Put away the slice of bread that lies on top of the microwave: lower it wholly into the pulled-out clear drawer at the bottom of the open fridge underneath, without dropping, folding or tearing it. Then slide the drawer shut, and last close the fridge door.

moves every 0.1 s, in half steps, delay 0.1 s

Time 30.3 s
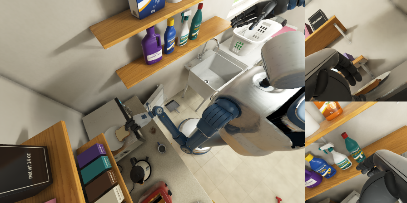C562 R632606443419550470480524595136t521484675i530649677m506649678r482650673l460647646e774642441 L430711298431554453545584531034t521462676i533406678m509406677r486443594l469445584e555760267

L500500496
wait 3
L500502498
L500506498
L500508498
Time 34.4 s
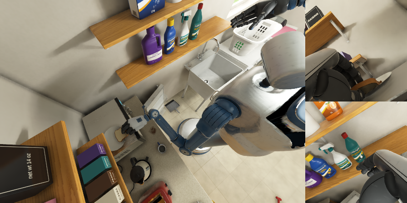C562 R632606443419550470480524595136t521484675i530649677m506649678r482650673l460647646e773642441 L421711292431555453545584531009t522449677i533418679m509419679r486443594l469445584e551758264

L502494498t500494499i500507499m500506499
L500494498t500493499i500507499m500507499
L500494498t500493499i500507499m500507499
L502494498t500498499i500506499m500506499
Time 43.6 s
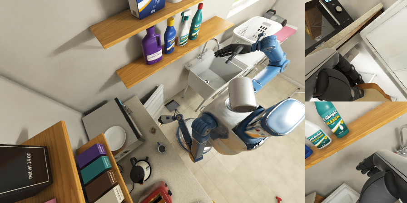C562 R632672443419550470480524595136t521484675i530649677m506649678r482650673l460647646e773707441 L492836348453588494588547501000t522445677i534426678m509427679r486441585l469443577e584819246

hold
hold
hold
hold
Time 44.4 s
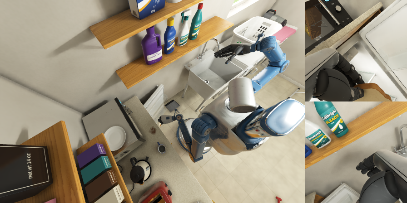C562 R632674443419550470480524595136t521484675i530649677m506649678r482650673l460647646e773708441 L492838348453588494588547501000t522445677i534426678m509427679r486441585l469443577e584820246

R498538496e502538498 L500538498e500538500
R500544496e505542490 L498546498e500542500
R500552496e512544483 L498552498e502542498
R500546496e507542489 L500546498e502542498
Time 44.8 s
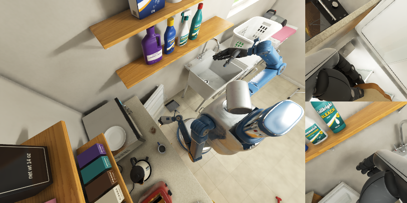C562 R632682443419550470480524595136t521484675i530649677m506649678r482650673l460647646e774716440 L492847348453588494588547501000t522445677i534426678m509427679r486441585l469443577e584827246

R500542496e505542494 L500544498e502542500
R498540498e500542498 L500542498e500542500
R498538498e498542502 L500540498e500542500
R498538496e500542502 L500538498e500542500
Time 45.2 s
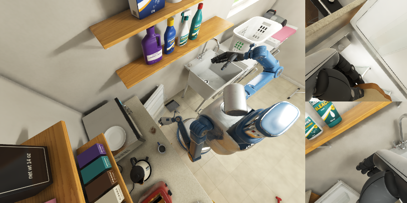C562 R632692443419550470480524595136t521484675i530649677m506649678r482650673l460647646e775725439 L492856348453588494588547501000t522445677i534426678m509427679r486441585l469443577e584836246

R500538496e500542502 L500538498e500542502
R500542496e502542496 L500542498e500542500
R498540496e500542498 L500542498e500542500
R498538496e498542502 L498540498e500544502
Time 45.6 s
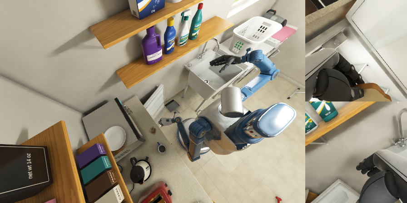C562 R632701443419550470480524595136t521484675i530649677m506649678r482650673l460647646e775733439 L492865348453588494588547501000t522445677i534426678m509427679r486441585l469443577e584845246

R498538498e500542502 L498540498e500544502
R500540498e500544502 L500540500e500544502
R500542496e502542496 L500542500e500542500
R500540496e502540498 L500540498e500542500
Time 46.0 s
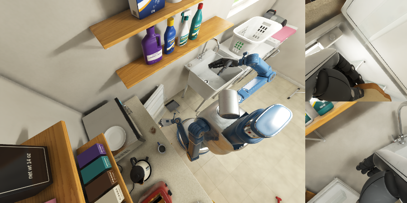C562 R632710443419550470480524595136t521484675i530649677m506649678r482650673l460647646e775742439 L492874348453588494588547501000t522445677i534426678m509427679r486441585l469443577e584854246

R498540496e500542498 L500542498e500542500
R498538496e498542504 L500540498e500542500
R498538496e500542502 L500540498e500542500
R500538498e500542502 L500540498e500542500
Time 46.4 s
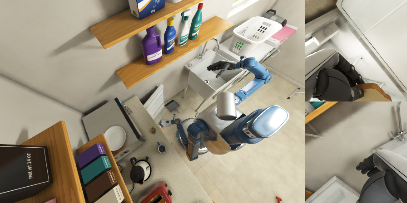C562 R632718443419550470480524595136t521484675i530649677m506649678r482650673l460647646e775751439 L492882348453588494588547501000t522445677i534426678m509427679r486441585l469443577e584862246

R500538498e500542502 L500540498e500542500
R500540496e500542500 L498540500e500542502
R498540496e500540498 L498540500e500542502
R498538496e500540498 L500540498e500542500
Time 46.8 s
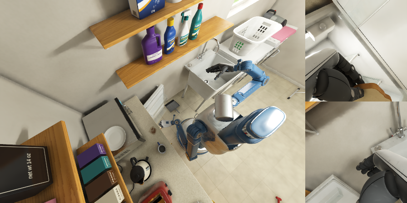C562 R632727443419550470480524595136t521484675i530649677m506649678r482650673l460647646e775760439 L492891348453588494588547501000t522445677i534426678m509427679r486441585l469443577e584871246

R498538498e498542502 L500540498e500542500
R500536498e498542504 L500538498e500542500
R500532498e493542509 L500532500e498542502
R500524496e490536515 L500524500e498540502
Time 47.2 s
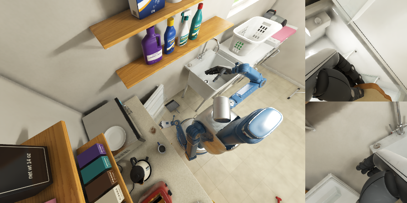C562 R632735443419550470480524595136t521484675i530649677m506649678r482650673l460647646e775768439 L492900348453588494588547501000t522445677i534426678m509427679r486441585l469443577e584880246

R498514496e493522509 L500514500e498526502
Re498508504
hold
hold
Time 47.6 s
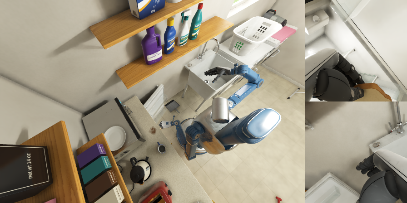C562 R632738443419550470480524595136t521484675i530649677m506649678r482650673l460647646e773774442 L492902348453588494588547501000t522445677i534426678m509427679r486441585l469443577e584885246

hold
hold
L496502496
L479514486502496498500
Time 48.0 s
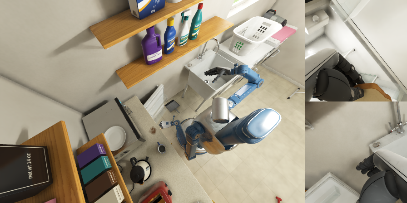C562 R632738443419550470480524595136t521484675i530649677m506649678r482650673l460647646e773773441 L492902348453588494588547501000t522445677i534426678m509427679r486441585l469443577e584885246

L461526474502492498500
L440540461502488498500e483498492
L427548454502486498500e477498493
L419554449502484496500e474500497
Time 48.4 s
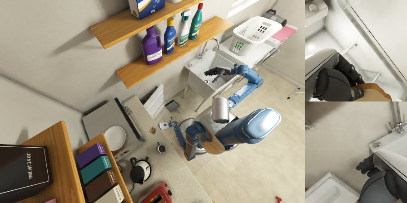C562 R632738443419550470480524595136t521484675i530649677m506649678r482650673l460647646e773773441 L483909342455589492589546508000t522445677i534426678m509427679r486441585l469443577e582885245

L419554449502484496500e476502501
L419554447502484498500e474502503
L419554447502484498500e473504507
L421556449502484498500e473506511
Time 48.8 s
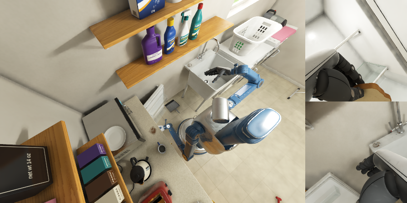C562 R632738443419550470480524595136t521484675i530649677m506649678r482650673l460647646e773773441 L466921331458590489588543518000t522445677i534426678m509427679r486441585l469443577e576885245

L427558454502486500500e472506513
L438560461502490500500e477504510
L451564469500494500500e481504510
L464564478500496502500e487504509
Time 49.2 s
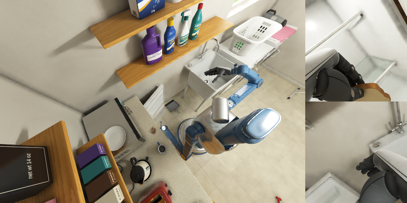C562 R632738443419550470480524595136t521484675i530649677m506649678r482650673l460647646e773774441 L452934322461591487587541527000t522445677i534426678m509427679r486441585l469443577e571886247

L472562483500498502500e489504509
L477560487e491502509
L481558490e491502509
L485554492e493504509
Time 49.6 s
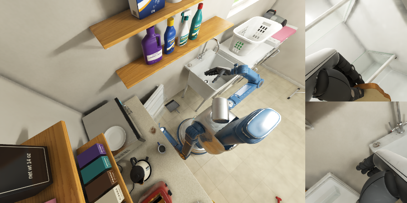C562 R632738443419550470480524595136t521484675i530649677m506649678r482650673l460647646e773773441 L446947319461591486587541527000t522445677i534426678m509427679r486441585l469443577e568887249

L487550493e493506509
L490544495e495504510
L492542495e495504510
L494538495
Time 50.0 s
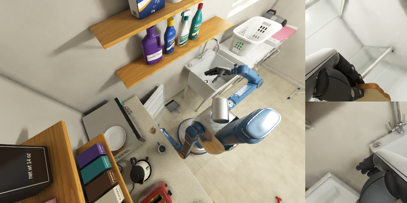C562 R632738443419550470480524595136t521484675i530649677m506649678r482650673l460647646e773774441 L443958318461591486587542527000t522445677i534426678m509427679r486441585l469443577e566888251

L496536498
L496534498
L498536498
L500534498502500498500
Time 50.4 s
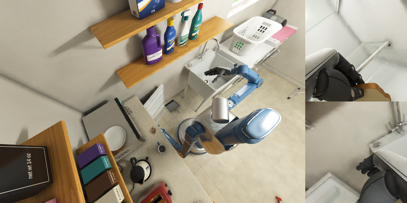C562 R632738443419550470480524595136t521484675i530649677m506649678r482650673l460647646e773774441 L442966317461591486587542527000t522445677i534426678m509427679r486441585l469443577e565889253

L506530501503500494500
L510526501503500492500
L512524503503500492500e496500502
L512520503503500492500
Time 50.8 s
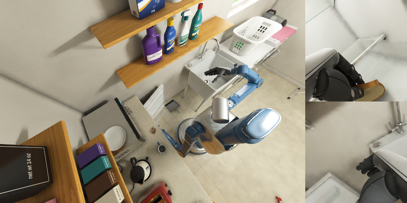C562 R632738443419550470480524595136t521484675i530649677m506649678r482650673l460647646e773774441 L444972317464592487588538528000t522445677i534426678m509427679r486441585l469443577e565890255

L514518504503500490500
L514518502503500490500
L514518502503500492500
L512518503503500492500
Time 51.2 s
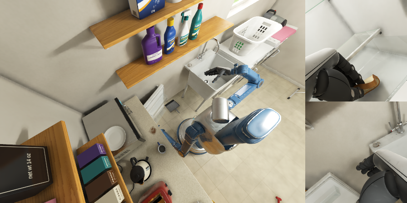C562 R632738443419550470480524595136t521484675i530649677m506649678r482650673l460647646e773774441 L447977318470595489590532528000t522445677i534426678m509427679r486441585l469443577e565890255

L512520503503500490500
L510518503503500492500
L510518501503500492500
L512518503503500492500
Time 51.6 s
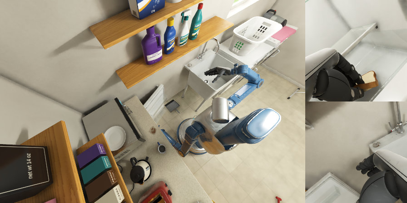C562 R632738443419550470480524595136t521484675i530649677m506649678r482650673l460647646e773774441 L449981319475596491592527529000t522445677i534427678m509427678r486441585l469443577e565890256

L510516503503500492500
L510516503503500492500
L508516503503500494500
L506510501
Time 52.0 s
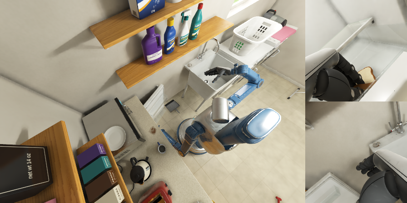C562 R632738443419550470480524595136t521484675i530649677m506649678r482650673l460647646e773774441 L452985320480598492593521530000t522445677i534427678m509427678r486441585l469443577e565890257

L504504500500500498500
hold
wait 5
L498498502
hold
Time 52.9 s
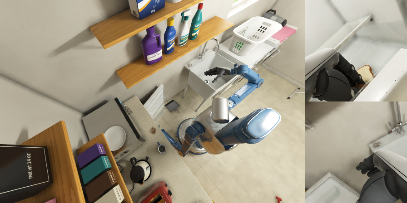C562 R632738443419550470480524595136t521484675i530649677m506649678r482650673l460647646e773774441 L453986320482598493593520530000t522445677i534427678m509427678r486441585l469443577e565890257

L500500500
hold
L500500500e483492486
Le461484474
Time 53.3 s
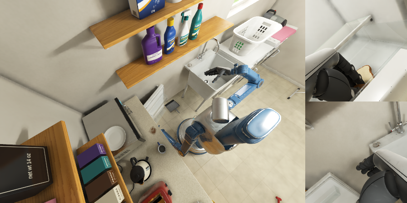C562 R632738443419550470480524595136t521484675i530649677m506649678r482650673l460647646e773774441 L452986320482598493593520530000t522445677i534427678m509427678r486441585l469443577e565890258

Le447478466
L500500500e443476466
Le441474469
L500498500e441474471
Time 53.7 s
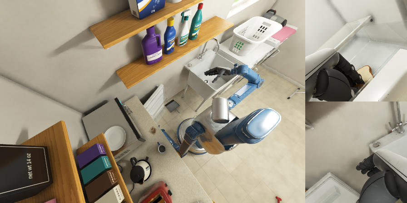C562 R632738443419550470480524595136t521484675i530649677m506649678r482650673l460647646e773773441 L452986320481598493593521530000t522445677i534427678m509427678r486441585l469443577e556887252

Le440472475
L500498502e438472477
L502502500500500498500
hold
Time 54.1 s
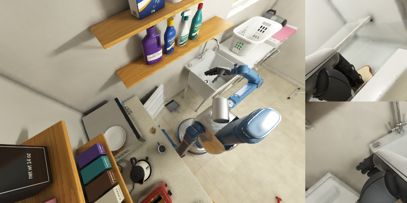C562 R632738443419550470480524595136t521484675i530649677m506649678r482650673l460647646e773774441 L453986320481598493593520530000t522445677i534427678m509427679r486441585l469443577e550884249

L500500500
hold
hold
L500500500e510504505
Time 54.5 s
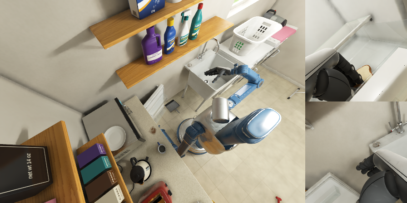C562 R632738443419550470480524595136t521484675i530649677m506649678r482650673l460647646e773773441 L453986320481598492593520530000t522445677i534427678m509427679r486441585l469443577e550884249

Le519508510
Le527512513
hold
hold
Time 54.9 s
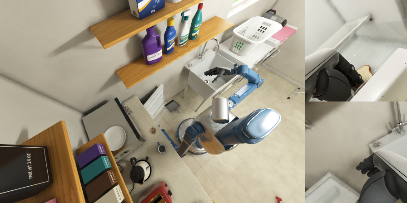C562 R632738443419550470480524595136t521484675i530649677m506649678r482650673l460647646e773773441 L453986320482598492593520530000t522445677i534427678m509427678r486441585l469443577e553885250

hold
L500500498
hold
L500498500e508504505
Le527512515
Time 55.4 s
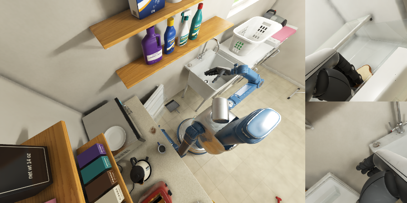C562 R632738443419550470480524595136t521484675i530649677m506649678r482650673l460647646e773773441 L453986320481598492593520530000t522445677i534427678m509427679r486441585l469443577e554886250

Le540518524
Le545520529
Le547518531
L500500498e537514526
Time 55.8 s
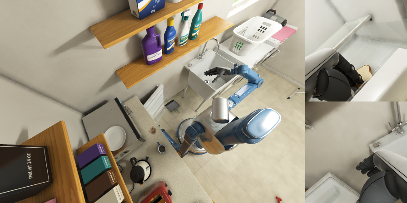C562 R632738443419550470480524595136t521484675i530649677m506649678r482650673l460647646e773773441 L453986320482598492593519530000t522445677i534427678m509427679r486441585l469443577e561889255

Le521508514
hold
hold
hold
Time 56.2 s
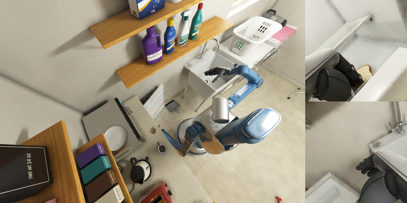C562 R632738443419550470480524595136t521484675i530649677m506649678r482650673l460647646e773774441 L453986320482598492593520530000t522445677i534427678m509427679r486441585l469443577e566891258

Lt500494498i499501499m500502499l501500501
L498500498t500503499i500493500m500493499r500501503l500501502
L496500498t500515499i501477502m500483499r500500503l500501502
L496500498t500521500i500477500m500478500r500500503l500501502
L496500498m500482500r500500503l500500502
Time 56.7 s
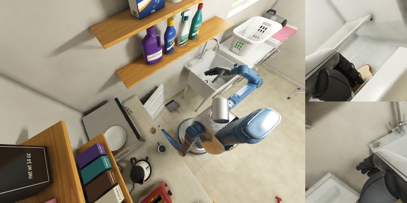C562 R632738443419550470480524595136t521484675i530649677m506649678r482650673l460647646e773774441 L453986320481598492593520530010t522449677i534417679m509419677r486442588l469444579e565891258

Lm500491500r500500503l501500502
L496500498r500500503l501500502
L498498498r500500503l501500502
L498486498r500501502l500500502
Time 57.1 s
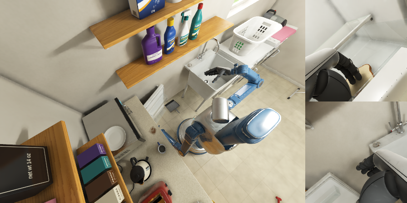C562 R632738443419550470480524595136t521484675i530649677m506649678r482650673l460647646e773774441 L452987320481598492593520530043t522465677i534402678m509401678r486442591l469444582e565891258

L500470500l500500502
L500460500r500501501l501501502
L502458500
L502450500500500502500
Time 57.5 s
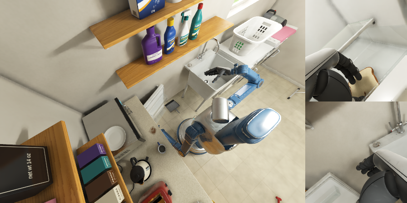C562 R632738443419550470480524595136t521484675i530649677m506649678r482650673l460647646e773774441 L452981320481598493593520530043t521466677i534402678m509401678r486443594l470444584e566890256

L500438502e502490480
L502426500498500504500e501488476
L504416502497502506500e505490476
L523418515497508510500e519490472
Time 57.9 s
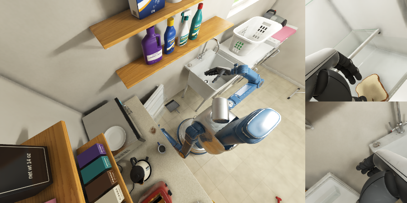C562 R632738443419550470480524595136t521484675i530649677m506649678r482650673l460647646e774773441 L452969320479598492593522530043t521466677i534402678m509401678r486443594l470445585e567888252

L541426529499516512500e528486467
L566452543498524514500e538484466
L579476555500530516500e542482466
L586492560500532516500e544482467
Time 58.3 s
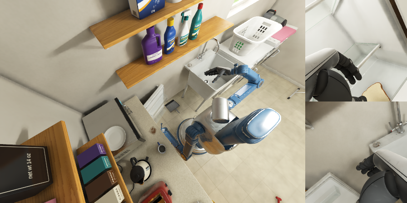C562 R632738443419550470480524595136t521484675i530649677m506649678r482650673l460647646e773773441 L459953325471595493593530520043t521466677i534402678m509401678r486443594l470445585e572885245

L588496562500534516500e538482468
L588496562502536514500e534482469
L588498560502536514500e529480471
L580514555502534514500e521484476
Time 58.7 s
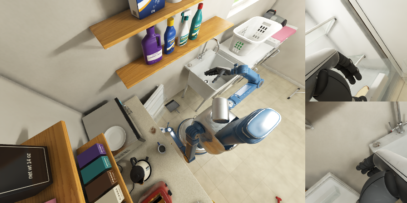C562 R632738443419550470480524595136t521484675i530649677m506649678r482650673l460647646e773774441 L477951338459591501591541497043t521466677i534402678m509401678r486443594l470445585e581882239

L569536546502532514500e510490485
L541568527503526512500e496498496
L515590508503520510500e485504506
L498592496501514506500e478508514
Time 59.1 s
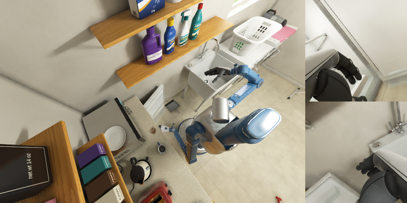C562 R632738443419550470480524595136t521484675i530649677m506649678r482650673l460647646e773773441 L490957348450586511583551479043t521466677i534402678m509401678r486443594l470445585e583880237

L497580492502508504500e478510514
L497558494502506502500
L498540496
L498518500
